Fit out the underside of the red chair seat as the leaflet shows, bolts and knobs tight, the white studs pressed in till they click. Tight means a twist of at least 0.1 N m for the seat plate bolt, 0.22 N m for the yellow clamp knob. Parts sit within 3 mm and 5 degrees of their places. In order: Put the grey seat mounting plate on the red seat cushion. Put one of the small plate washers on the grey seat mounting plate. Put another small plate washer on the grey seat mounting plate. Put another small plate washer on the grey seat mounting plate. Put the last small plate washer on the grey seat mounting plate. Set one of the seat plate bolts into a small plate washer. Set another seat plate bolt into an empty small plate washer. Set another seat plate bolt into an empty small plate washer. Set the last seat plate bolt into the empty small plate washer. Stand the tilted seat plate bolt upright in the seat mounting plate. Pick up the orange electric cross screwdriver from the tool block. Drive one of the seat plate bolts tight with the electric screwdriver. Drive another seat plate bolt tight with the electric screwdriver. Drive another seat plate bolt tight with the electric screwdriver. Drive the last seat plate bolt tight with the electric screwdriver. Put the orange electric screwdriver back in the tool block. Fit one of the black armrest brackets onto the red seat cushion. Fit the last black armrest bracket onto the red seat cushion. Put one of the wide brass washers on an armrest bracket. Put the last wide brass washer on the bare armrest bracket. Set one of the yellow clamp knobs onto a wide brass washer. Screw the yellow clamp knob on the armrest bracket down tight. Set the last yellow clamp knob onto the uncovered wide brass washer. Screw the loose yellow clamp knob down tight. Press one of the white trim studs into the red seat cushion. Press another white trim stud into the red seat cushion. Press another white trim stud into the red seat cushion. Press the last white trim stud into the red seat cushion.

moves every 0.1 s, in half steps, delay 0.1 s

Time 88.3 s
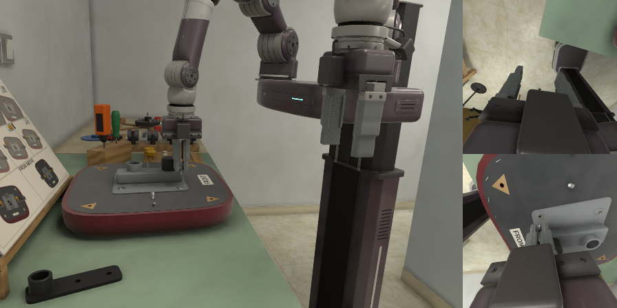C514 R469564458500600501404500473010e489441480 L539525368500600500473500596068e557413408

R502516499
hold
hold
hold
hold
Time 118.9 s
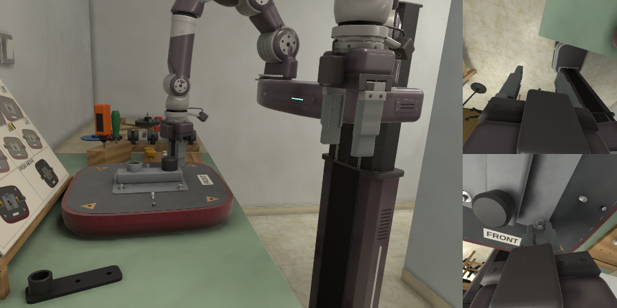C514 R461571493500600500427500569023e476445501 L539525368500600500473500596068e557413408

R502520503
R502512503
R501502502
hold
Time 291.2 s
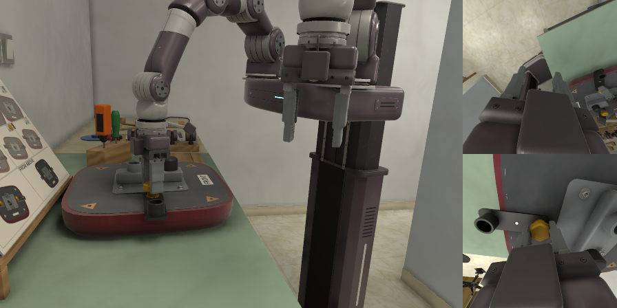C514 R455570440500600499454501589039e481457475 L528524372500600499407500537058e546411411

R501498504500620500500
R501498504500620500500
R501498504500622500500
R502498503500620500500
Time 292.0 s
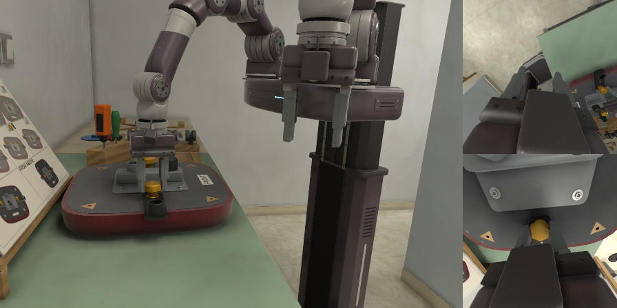C514 R455571440499600499597501526039e481457475 L528524372500600499407500537058e546411411

R501498504500572500500
R501498504500526500500
hold
hold
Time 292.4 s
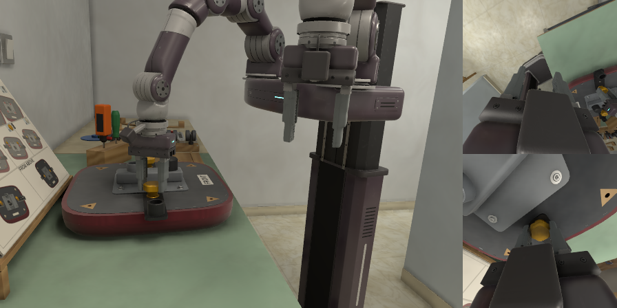C514 R455571440499600499598501483039e481457475 L528524372500600499407500537058e546411411

R501498502500498500510
R501498502500498500508
hold
R500498503500500500500
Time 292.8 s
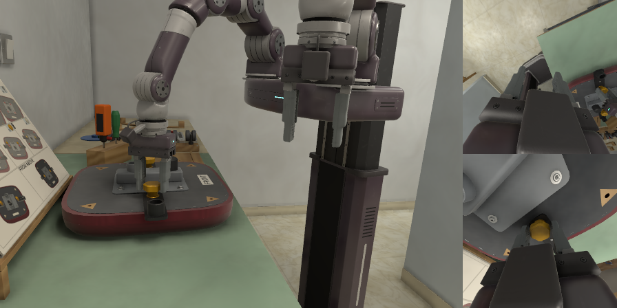C514 R455571440499600499599500483047e481457475 L528524372500600499407500537058e546411411

R500498503500492500500
R501498502500450500500
R501498502500406500500
R502498503500386500500
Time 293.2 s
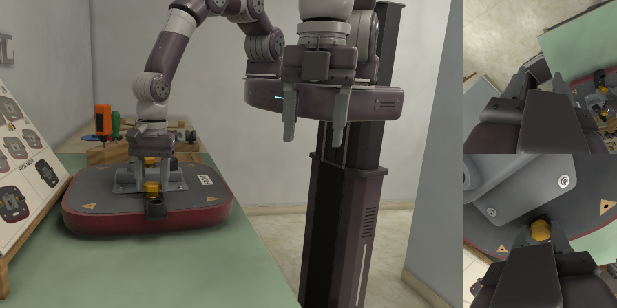C514 R455571440499600500598501519047e481457475 L528524372500600499407500537058e546411411

R502498503500380500500
R501498502500378500500
R500498503500380500500
R500498503500380500500
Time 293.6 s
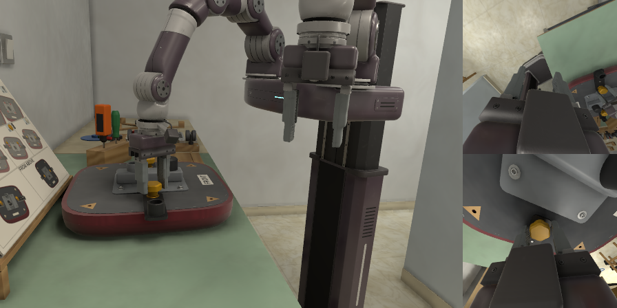C514 R455571440499600500556501583047e481457475 L528524372500600499407500537058e546411411

R500498503500380500500
R501498502500380500500
R502498503502380499500
R502498503502382499500
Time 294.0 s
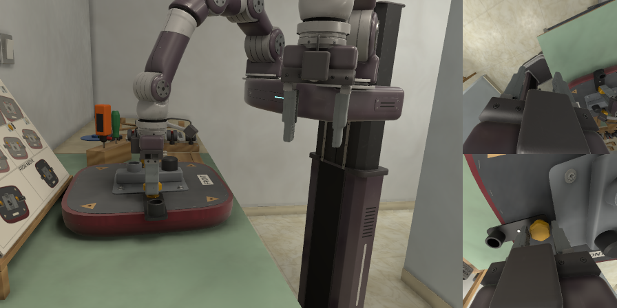C514 R455571440499600499470500596047e481457475 L528524372500600499407500537058e546411411

R501498502500380500500
R500498503500380500500
R500498503500380500500
R501498502500380500500
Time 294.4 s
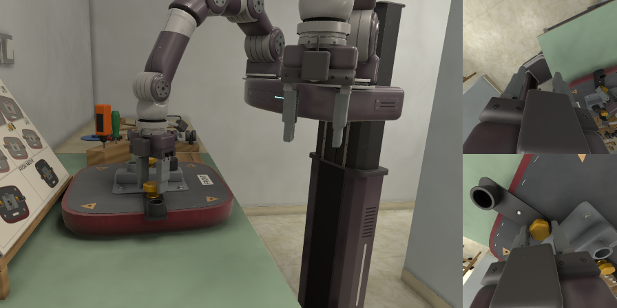C514 R455570440500600500404500526047e481457475 L528524372500600499407500537058e546411411

R501498502500380500500
R501498502500380500500
R500498503500380500500
R501498504500380500500
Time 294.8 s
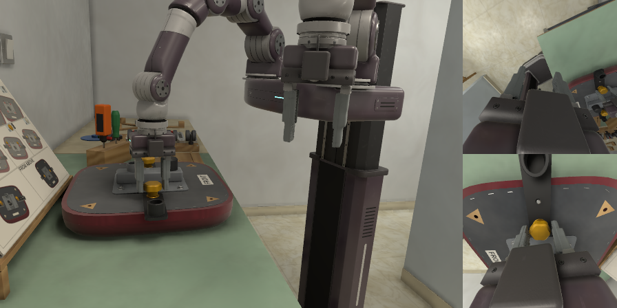C514 R455570440500600500413499450047e481457475 L528524372500600499407500537058e546411411

R502498503500382500500
R501498502500380500500
R501498502500380500500
R500498503500380500500
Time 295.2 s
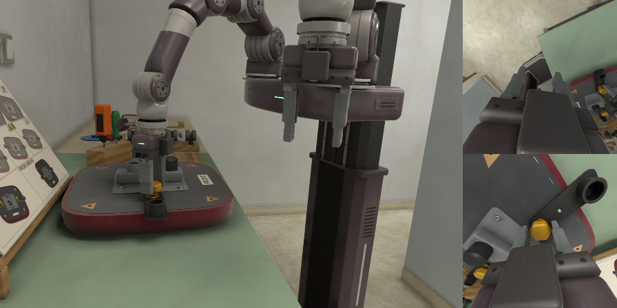C514 R455570440500600500484500401047e481457475 L528524372500600499407500537058e546411411

R500498503500388500493
R501498502500430500500
R501498502500474500493
hold
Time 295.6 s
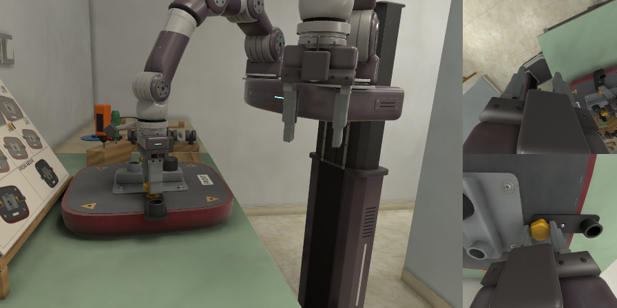C514 R455570440499600500547500412039e481457475 L528524372500600499407500537058e546411411

R501498504497500500500
hold
R501498504500500500493
R501498504500500500504
hold
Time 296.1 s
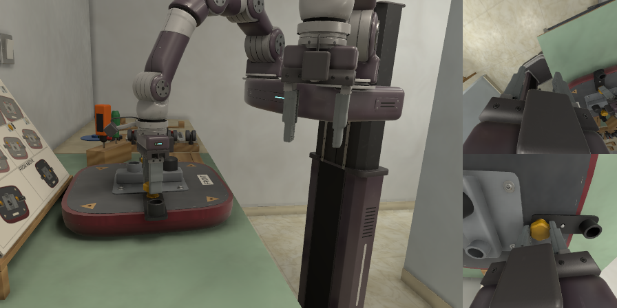C514 R455570440499600499547500412038e481457475 L528524372500600499407500537058e546411411

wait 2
R501498504500550500500
R501498504500600500500
R501498504500620500500
R501498504500622500500
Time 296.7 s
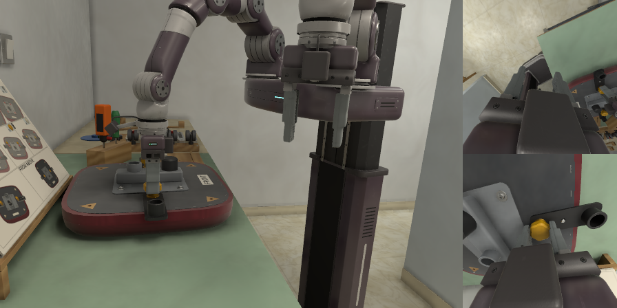C514 R455570440499600499503499400038e481457475 L528524372500600499407500537058e546411411

R501498504500622500500
R501498504500622500500
R501498504500622500500
R501498504500622500500
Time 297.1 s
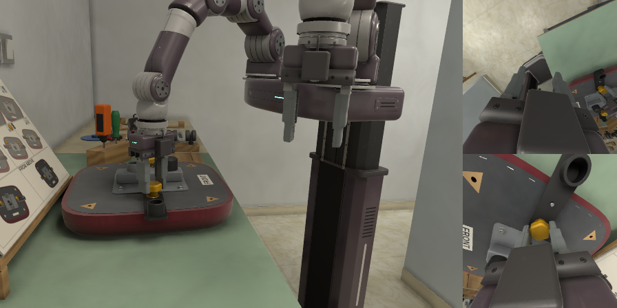C514 R455570440500600500432499427038e481457475 L528524372500600499407500537058e546411411

R501498504500622500500
R501498504500622500500
R501498504500622500500
R501498504500622500500
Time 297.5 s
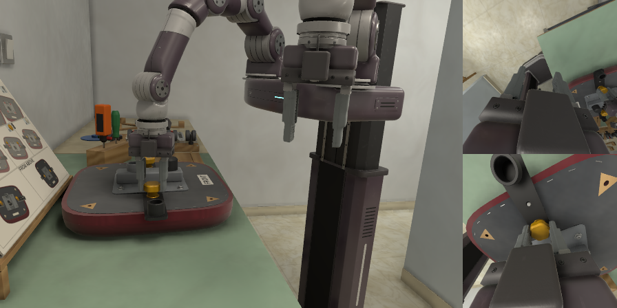C514 R455571440500600500400500508038e481457475 L528524372500600499407500537058e546411411

R501498504500622500500
R501498504500622500500
R501498504500622500500
R501498504500622500500
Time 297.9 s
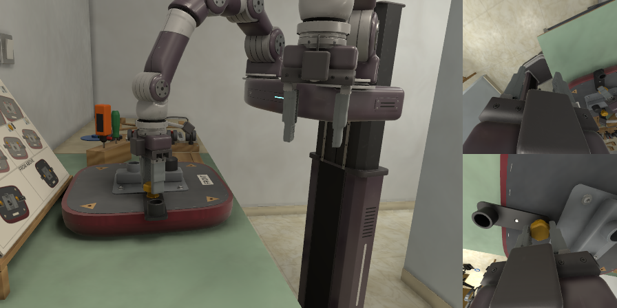C514 R455571440500600499454501589038e481457475 L528524372500600499407500537058e546411411

R501498504500622500500
R501498504500622500500
R501498504500620500500
R501498504500624500500
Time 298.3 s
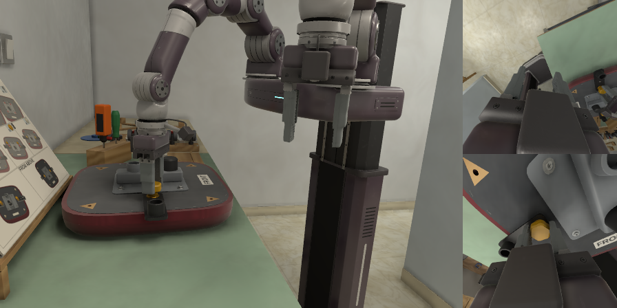C514 R455571440500600499529501596039e481457475 L528524372500600499407500537058e546411411

R501498504500624500500
R501498502500480500500
R501498502500430500504
R501498502500466500504
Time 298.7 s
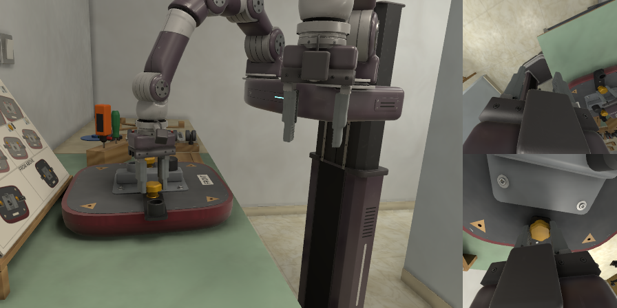C514 R455571440500600499571501570039e481457475 L528524372500600499407500537058e546411411

hold
hold
R501498502500496500511
hold
